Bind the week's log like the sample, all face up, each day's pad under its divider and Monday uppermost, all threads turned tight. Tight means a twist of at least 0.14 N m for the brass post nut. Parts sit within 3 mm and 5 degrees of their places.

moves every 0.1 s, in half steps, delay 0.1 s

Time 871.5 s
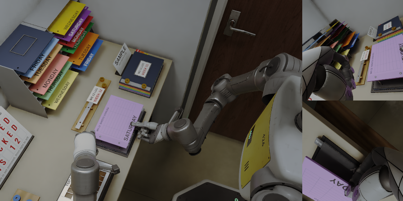C555 R503769405405505531505600502000t517543633i518556635m507549568r489547560e603754448 L467742366495596526520527406000t525435594i524441609m506457569r489459563e493662254

Rt505540477
R504500502t505540477 Lt499499510
Rt505540477 Lt499501510
R502498501t505540477 Lt499500508
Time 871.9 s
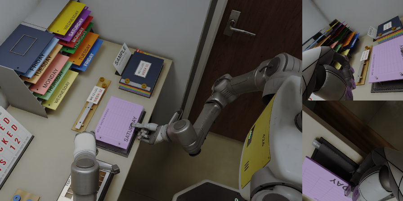C555 R503770405405505531505600502000t517543633i518556635m507549568r489547560e603754448 L467742366495596526520527406000t525434595i524441610m506457569r489459563e493662254

Rt504536481i508464477 Lt498504510
R503500499496500494500t501518493i503482492 Lt499500510
R503504499492500484500t500500499i500501500e490502492 Lt499500507
R500506500489500478500t500500499i499501500 Lt499500509
R501506503490500476500t500500499 Lt499501507
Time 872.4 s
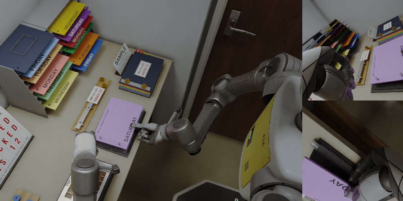C555 R503771405406513531513599498000t517542633i521558635m507548568r489547560e602755447 L467742366495596526520527406000t525434594i524441609m506457569r489459563e493662254

R506504500490500476500t500499500i499500499 Lt498504510
R517506496492502477500i499500499 Lt499502510
R527498492493502484500t500499500 Lt499501508
R537486489497500492500 Lt499500508
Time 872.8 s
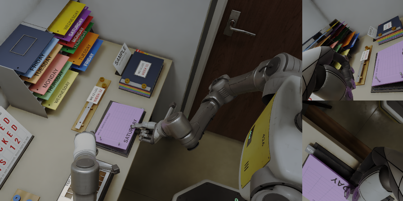C555 R505773405409530530529595491000t517541633i518560635m507548568r489547560e600755446 L467742366495596526520527406000t525434594i524441609m506457569r489459563e493662254

R532452491500500500500
R518412499503500508500i500501500m500500502r500499502 Lt499500510
R493400521504500512500t500499501r500498505e468486509 Lt499500508
R472410547502502510500i500502501m500499508r500499506 Lt499500510
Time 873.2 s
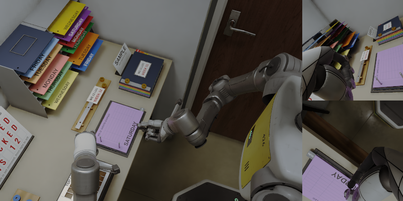C555 R510760403409529529527596491000t517540633i518560635m507548568r489546561e597753447 L467742366495596526520527406000t525434594i524441609m506457569r489459563e493662254

R454430574501502507500t500499501m500499504r500499506 Lt499501508
R441444595502500505500i500501501m499499508r500499505 Lt498504510
R435454605m499500506r500498504 Lt499501510
R435456605501500503500r500499503e488450556 Lt499500508
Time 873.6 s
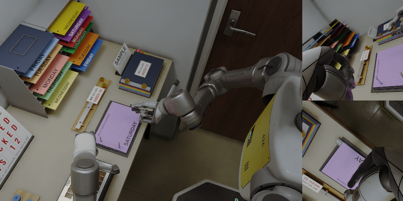C555 R501748417408525530524597492000t517539634i518562636m507547574r489545568e593747455 L467742366495596526520527406000t525434595i524441609m506457569r489459563e493662254

R436456603500500504500e488452549 Lt499500509
R436456603m500500501r500500501e486450549 Lt499501508
R435456605501500503500e484448545 Lt499502508
R434456607501500503500e481448540 Lt499501509
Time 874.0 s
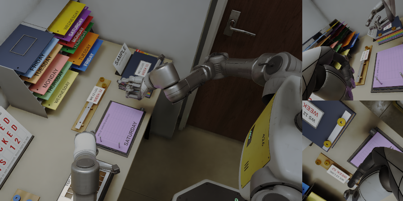C555 R487739439407523530522597493000t517539634i518562636m506547580r489544571e591737467 L467742366495596526520527406000t525433595i524441609m506457569r489459563e493662254

R435456605e479448535 Lt499502510
R433456604501500503500e475450529 Lt499502509
R436462601503500503500 Lt499501510
R440470598 Lt499501508
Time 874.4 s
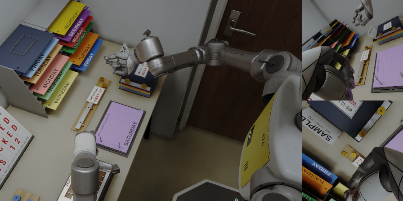C555 R473730462407522530521598493000t517539634i518562636m506547580r489544571e587725474 L467742366494596526520527406000t525434594i524441609m506457569r489459563e493661254

R444478594 Lt499500509
R446486588 Lt499502510
R450492583 Lt499501508
R452496580e464476494 Lt498504510i499509465
